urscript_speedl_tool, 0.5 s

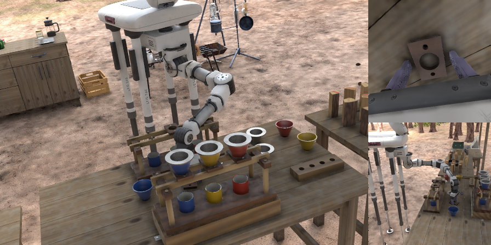R -96 995 1423, 0 100 1, -100 0 -1, 80. Base. Camera 1010, -5 45 89, 99 12 0

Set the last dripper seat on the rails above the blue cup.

speedl(in_tool([0.000, 0.001, -0.003, 0.00, 0.00, 0.00]), a=5)
rq_move(144)
set_base([0.000, 0.000, 0.000])
